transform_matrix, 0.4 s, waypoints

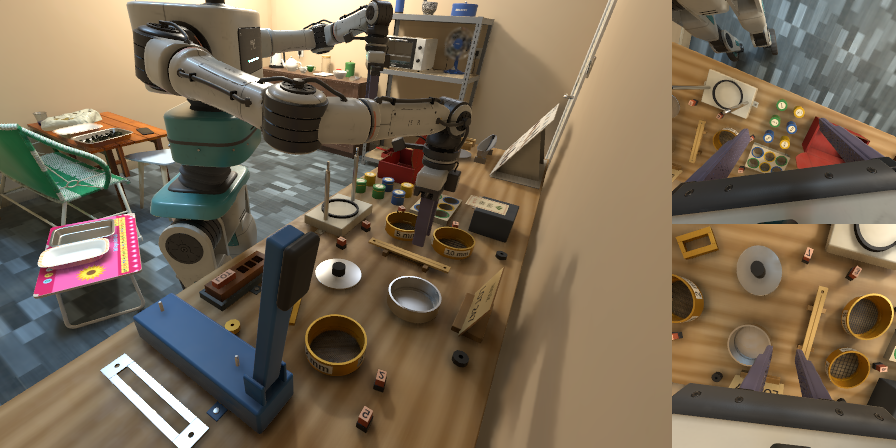R 567 -262 130, 0 0 -100, 45 89 0, 42. L 458 224 293, 0 0 -100, 0 100 0, 128. Base. Camera 373 -885 524, 0 85 -52, 100 3 5
right matrix: -0.895 0.447 0.000 0.567 0.447 0.895 0.002 -0.262 0.001 0.001 -1.000 0.130; gripper: 0.042
left matrix: -1.000 -0.001 0.000 0.458 -0.001 1.000 0.000 0.224 0.000 0.000 -1.000 0.293; gripper: 0.128
base: 0.000 0.000 0.000

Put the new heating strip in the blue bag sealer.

right matrix: -0.905 0.426 0.000 0.592 0.426 0.905 -0.001 -0.198 -0.001 -0.001 -1.000 0.110
left matrix: -1.000 0.000 0.000 0.458 0.000 1.000 0.000 0.224 0.000 0.000 -1.000 0.293
